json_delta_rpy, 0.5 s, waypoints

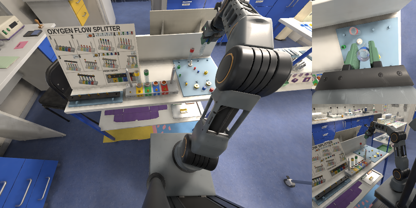R 604 -116 187, 50 5 -86, 10 -100 0, 23. Base. Camera 8 166 495, 52 -1 -86, -1 -100 0

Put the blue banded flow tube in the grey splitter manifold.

{"arm": {"position": {"x": -101.9, "y": 159.2, "z": 68.1}, "rotation": {"roll": 0.1, "pitch": 0.3, "yaw": 0.1}, "grip": 0.14}, "base": {"forward": 0.2, "left": 0.0, "turn_left": 0.0}}
